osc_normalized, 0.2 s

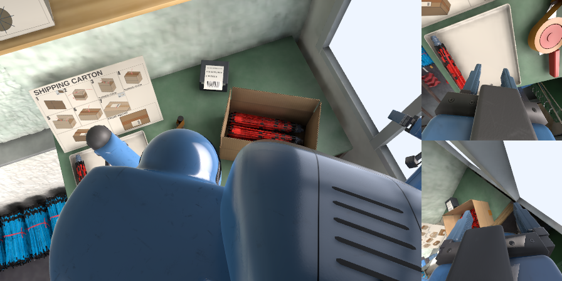R 594 -209 447, 53 34 -77, 12 -94 -33, 94. L 170 573 177, 10 2 -99, 37 -93 2, 47. Base. Camera -58 82 1416, 32 17 -93, 47 -88 0

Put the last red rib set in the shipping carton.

[0.000, 0.000, 0.000, 0.000, 0.000, 0.000, -1.00, -0.270, 0.185, -0.086, -0.014, 0.000, 0.227, 0.00, 0.000, 0.000, 0.000]
